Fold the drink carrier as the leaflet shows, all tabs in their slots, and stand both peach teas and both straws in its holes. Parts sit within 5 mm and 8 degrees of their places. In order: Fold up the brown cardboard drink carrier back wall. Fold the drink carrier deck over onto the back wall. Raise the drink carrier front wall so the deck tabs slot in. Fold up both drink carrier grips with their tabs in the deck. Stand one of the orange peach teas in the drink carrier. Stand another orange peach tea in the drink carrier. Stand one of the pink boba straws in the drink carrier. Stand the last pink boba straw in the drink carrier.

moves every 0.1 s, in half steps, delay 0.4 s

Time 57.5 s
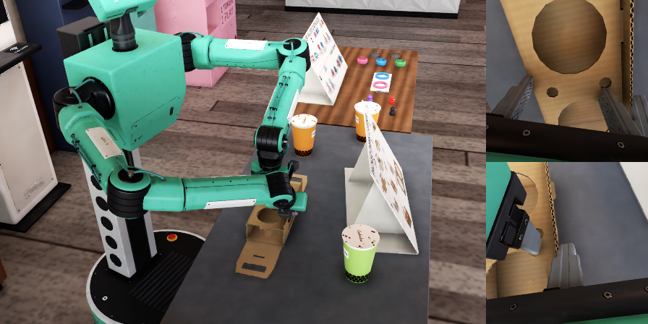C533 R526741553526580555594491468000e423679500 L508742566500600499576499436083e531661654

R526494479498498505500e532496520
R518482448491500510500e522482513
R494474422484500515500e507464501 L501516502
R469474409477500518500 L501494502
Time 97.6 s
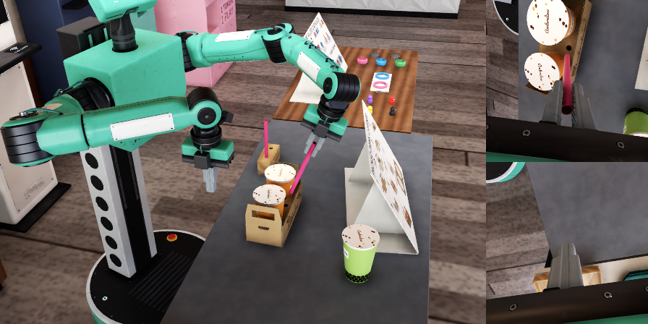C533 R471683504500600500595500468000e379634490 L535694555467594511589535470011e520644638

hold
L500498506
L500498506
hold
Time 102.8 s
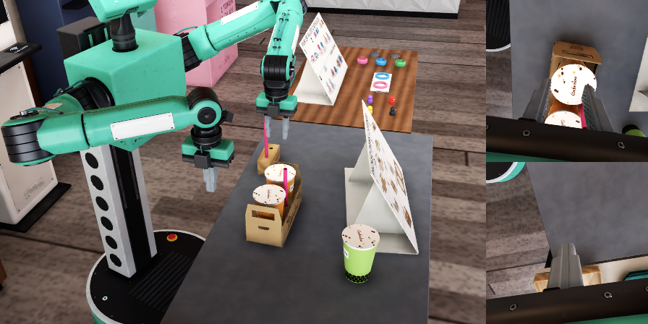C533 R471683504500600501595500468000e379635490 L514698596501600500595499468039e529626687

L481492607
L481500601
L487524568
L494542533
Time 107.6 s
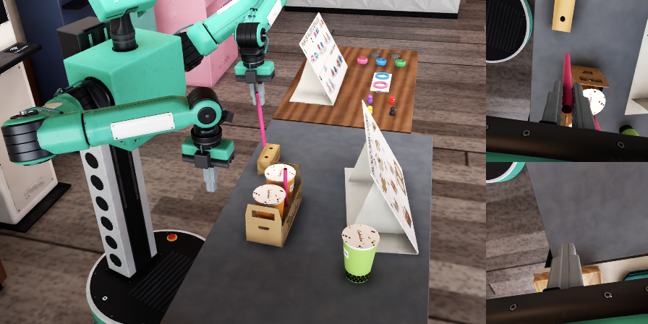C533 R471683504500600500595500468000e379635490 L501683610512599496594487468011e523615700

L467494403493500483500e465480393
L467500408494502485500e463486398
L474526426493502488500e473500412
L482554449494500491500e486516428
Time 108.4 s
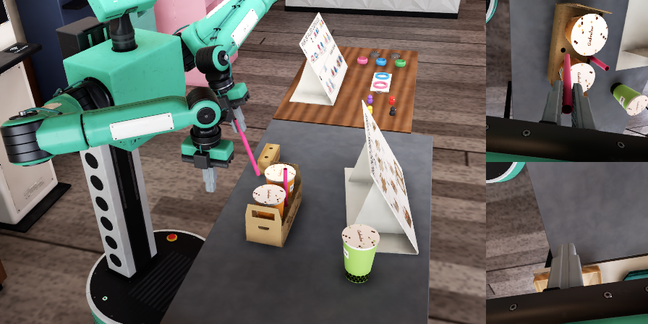C533 R471683504500600500595500468000e379634490 L488685573532594490589467470011e512605661

hold
hold
hold
hold
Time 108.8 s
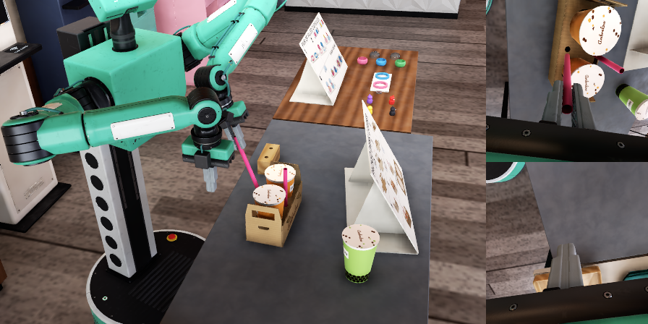C533 R471683504500600500595500468000e379634490 L487696571532594489589466470011e512609653

L500498504
L500498506
hold
hold
hold
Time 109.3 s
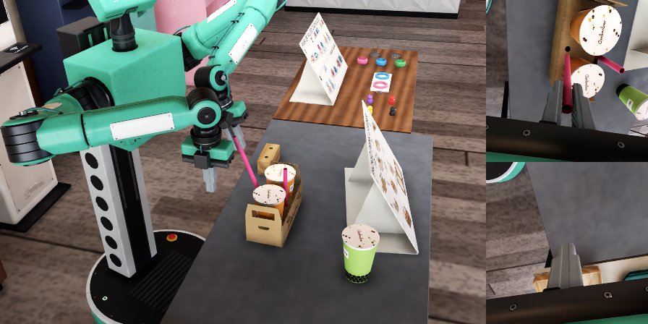C533 R471683504500600500595500468000e379634490 L487696571532594489589466470011e512610653

L518524501
L534548499
L526548500
L508532503
L495520504e500508489
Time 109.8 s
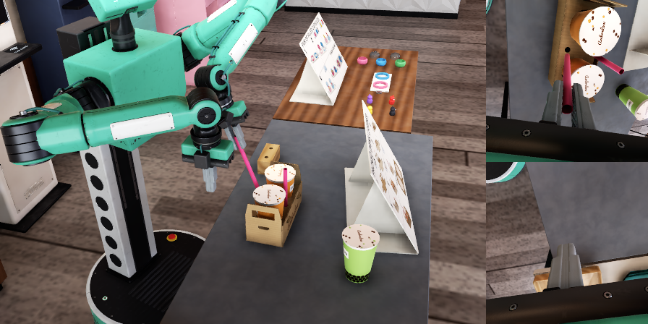C533 R471683504500600500595500468000e379634490 L488696571532594489589466470011e512610654

L493512505e496502491
L491506506
L490502506
L488500507
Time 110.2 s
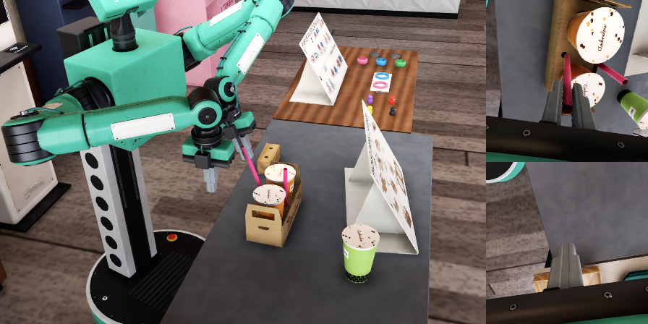C533 R472683504500600500595500468000e379634490 L493705571532594489589466470011e515615652

L488502507501500502500
L504502500504500509500
L522504495506500515500
L521504498503500514500
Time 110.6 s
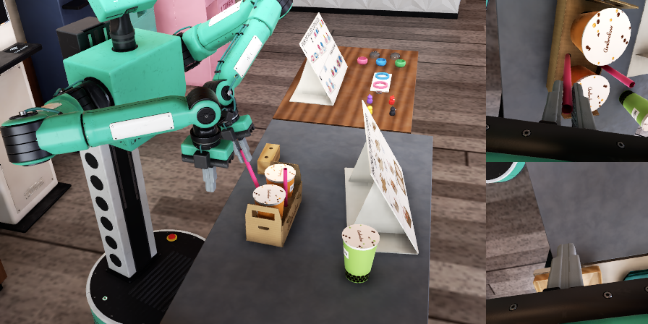C533 R471683504500600500595500468000e379634490 L491707571533594489589465470012e514614651

L509502501501500508500
hold
hold
L520508496506500515500
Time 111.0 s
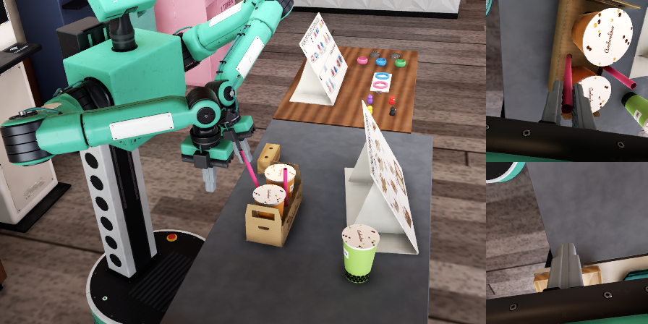C533 R471683504500600500595500468000e379634490 L493708570528596491591470469012e517618652

L542518487509500529500
L547532487510500535500
L537538491508500529500
L522532495506500519500e517546495
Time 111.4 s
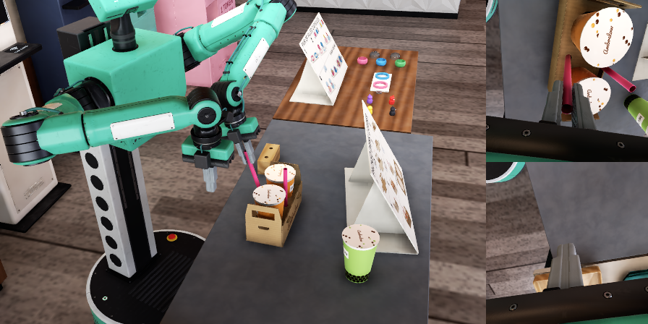C533 R471683504500600500595500468000e379634490 L494708570527596491591472469012e517618652

L510526498503500512500e508528493
L502518499e504518494
L501512502
L502506504
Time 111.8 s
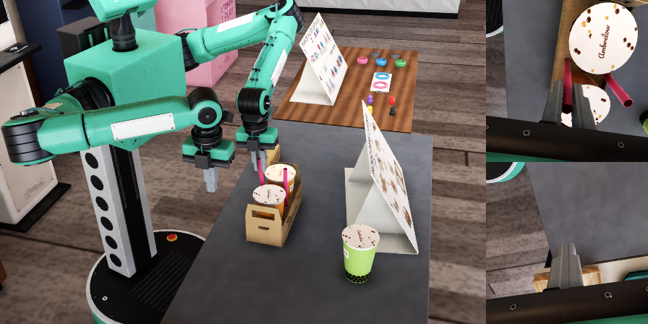C533 R472683504500600500595500468000e379634490 L503715567503600499595496468011e525633654

L500504504500500500517
L499502503
hold
hold
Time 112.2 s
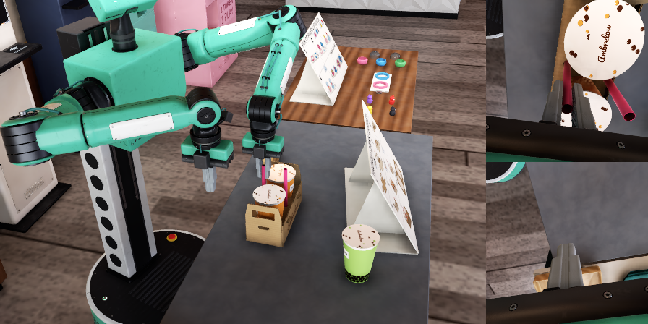C533 R471683504500600500595500468000e379635490 L504719567500600500595500468011e526635654

L499494503
L500478504
L500456504
L500432504
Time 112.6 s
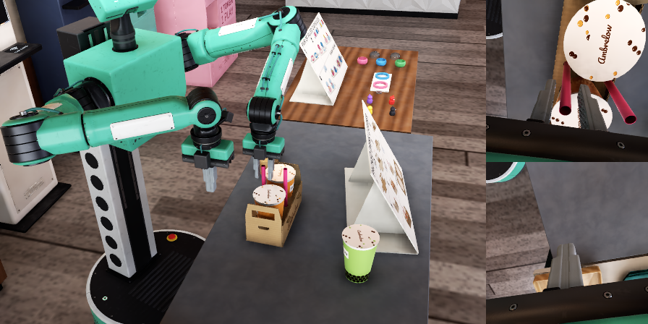C533 R471683504500600500595500468000e379635490 L504719567500600500595500468028e526635653

L500416506500500500540e490462513
L504410516500500500540e489456522
L508410525500500500540e493460531
L511414532500500500540e496468538
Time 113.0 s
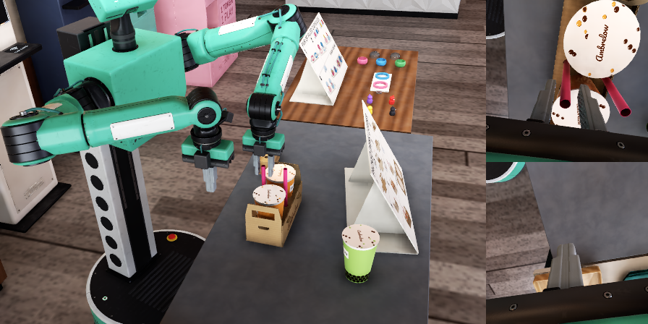C533 R471683504500600500595500468000e379635490 L504713567500600500595500468028e525632655

L511418539500500500538e497470540
L510436535e496478534
L506450526
L503474514
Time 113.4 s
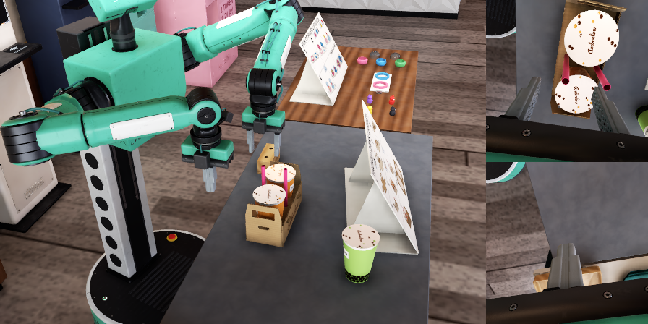C533 R471683504500600500595500468000e379634490 L505697570500600500595500468072e524625660

L500490506
hold
hold
hold
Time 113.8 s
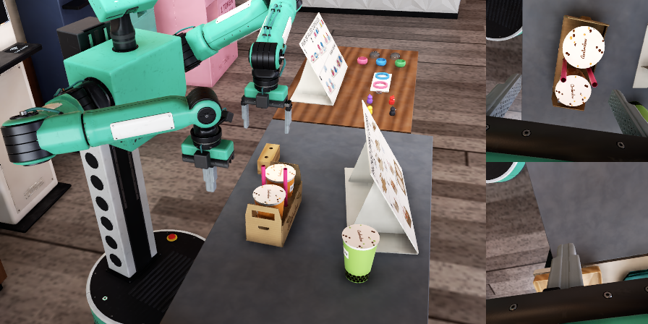C533 R471683504500600500595500468000e379635490 L507683576500600500595500468110e523619668

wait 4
R499498503498500501540
R499498503498500501540
R500498504500500500540
R500498504500500500540
R499498503500500500540
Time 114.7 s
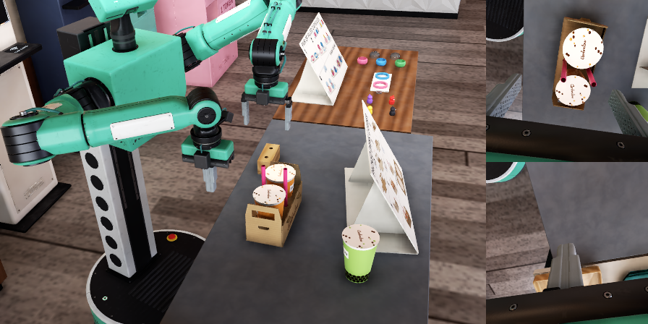C533 R471683504500600500595500468000e379635490 L507682576500600500595500468110e523618669

R499496503500500500540
R499496503499500498526
hold
hold
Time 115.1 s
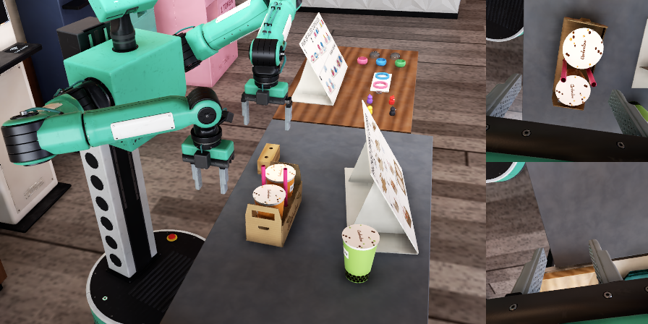C533 R471683504500600500595500468074e379635490 L507682576500600500595500468110e523619669

hold
hold
hold
hold
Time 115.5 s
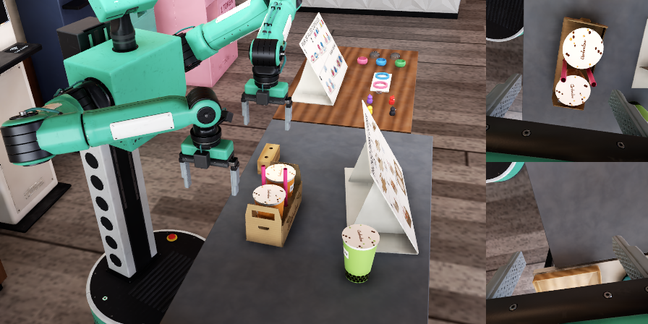C533 R471683504500600500595500468109e379635490 L507682576500600500595500468110e523619669

hold
R500498504
hold
R502498504
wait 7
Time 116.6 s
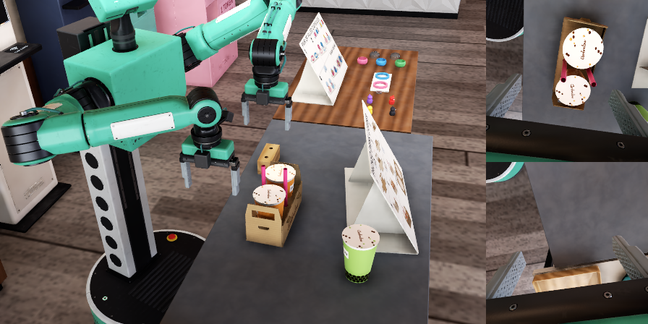C533 R472683504500600500595500468109e379635490 L507682576500600500595500468110e523619669

hold
hold
hold
hold
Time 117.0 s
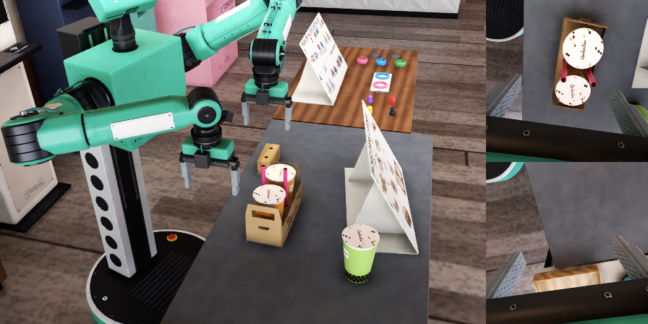C533 R472683504500600500595500468109e379635490 L507682576500600500595500468110e523619669

hold
hold
hold
hold
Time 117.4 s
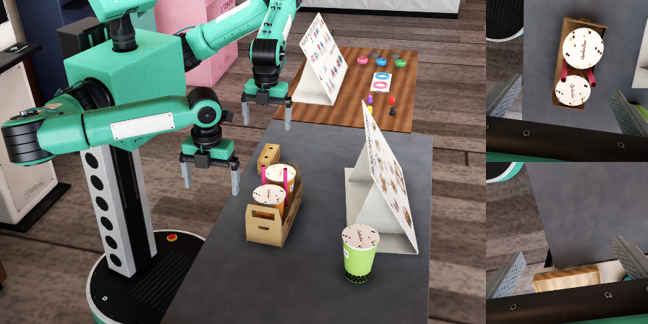C533 R472683504500600500595500468109e379635490 L507682576500600500595500468110e523619669

done
